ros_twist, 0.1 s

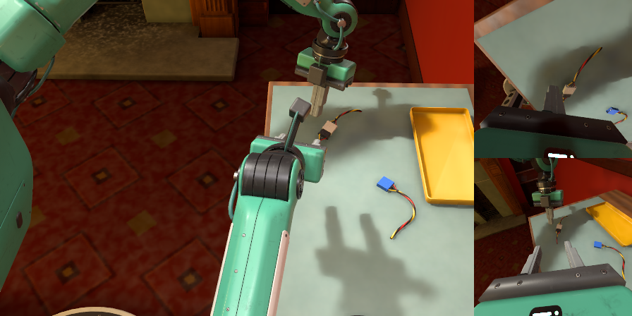R 544 291 151, 18 83 -53, 98 -21 1, 48. L 582 494 40, -13 -25 -96, 87 -49 1, 0. Camera 535 -305 789, -11 65 -75, 99 9 -6

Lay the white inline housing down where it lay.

right_twist: {linear: {x: 0.021, y: -0.028, z: 0.000}, angular: {x: 0.00, y: 0.00, z: -0.07}}
right_gripper: {position: 0.048}
left_twist: {linear: {x: 0.042, y: -0.036, z: -0.003}, angular: {x: 0.00, y: 0.00, z: -0.07}}
left_gripper: {position: 0.000}
